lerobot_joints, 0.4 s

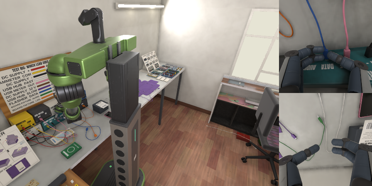R joints 53 -4 128 -30 -95 -139, 252 -540 964, 1 0 -100, 25 97 0, 28, tips 0 -23 129, 12 22 130, -12 22 130. L joints -38 29 63 -37 -93 -80, 560 -83 840, 5 -9 -100, 49 87 -5, 6, tips 0 13 128, 12 -12 131, -12 -9 132. Torso joints 663. Base. Camera -449 709 1757, 28 -82 -50, -94 -33 2
{"right_j1.pos": 52.7, "right_j2.pos": -4.5, "right_j3.pos": 128.2, "right_j4.pos": -30.4, "right_j5.pos": -95.2, "right_j6.pos": -138.8, "right_grip.pos": 22, "right_thumb_x.pos": 0.0, "right_thumb_y.pos": -22.8, "right_thumb_z.pos": 129.3, "right_index_x.pos": 11.5, "right_index_y.pos": 22.2, "right_index_z.pos": 130.4, "right_middle_x.pos": -11.5, "right_middle_y.pos": 22.2, "right_middle_z.pos": 130.3, "left_j1.pos": -38.3, "left_j2.pos": 28.8, "left_j3.pos": 62.6, "left_j4.pos": -37.1, "left_j5.pos": -93.1, "left_j6.pos": -80.5, "left_grip.pos": 5, "left_thumb_x.pos": 0.0, "left_thumb_y.pos": 12.6, "left_thumb_z.pos": 127.6, "left_index_x.pos": 11.5, "left_index_y.pos": -11.6, "left_index_z.pos": 130.6, "left_middle_x.pos": -11.5, "left_middle_y.pos": -9.2, "left_middle_z.pos": 131.8, "t1.pos": 662.9, "forward.pos": 0.0, "left.pos": 0.0, "turn_left.pos": 0.0}

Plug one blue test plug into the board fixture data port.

{"right_j1.pos": 52.6, "right_j2.pos": -4.4, "right_j3.pos": 128.0, "right_j4.pos": -30.5, "right_j5.pos": -95.2, "right_j6.pos": -138.8, "right_grip.pos": 22, "right_thumb_x.pos": 0.0, "right_thumb_y.pos": -22.8, "right_thumb_z.pos": 129.3, "right_index_x.pos": 11.5, "right_index_y.pos": 22.6, "right_index_z.pos": 130.4, "right_middle_x.pos": -11.5, "right_middle_y.pos": 22.3, "right_middle_z.pos": 130.4, "left_j1.pos": -38.2, "left_j2.pos": 29.3, "left_j3.pos": 62.3, "left_j4.pos": -37.2, "left_j5.pos": -92.8, "left_j6.pos": -80.2, "left_grip.pos": 0, "left_thumb_x.pos": 0.0, "left_thumb_y.pos": 7.9, "left_thumb_z.pos": 124.9, "left_index_x.pos": 11.5, "left_index_y.pos": -4.5, "left_index_z.pos": 127.5, "left_middle_x.pos": -11.5, "left_middle_y.pos": -0.5, "left_middle_z.pos": 126.6, "t1.pos": 662.8, "forward.pos": 0.2, "left.pos": -0.1, "turn_left.pos": 0.0}
